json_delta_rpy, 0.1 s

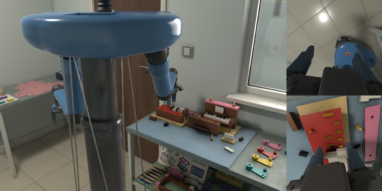R 620 -260 856, 0 0 -100, 87 -50 0, 55. L 310 440 809, 0 0 -100, 30 -95 0, 94. Base. Camera -1043 -350 1563, 92 16 -37, 17 -99 -1

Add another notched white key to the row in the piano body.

{"right": {"position": {"x": 0.2, "y": -0.5, "z": -1.1}, "grip": 0.51}}
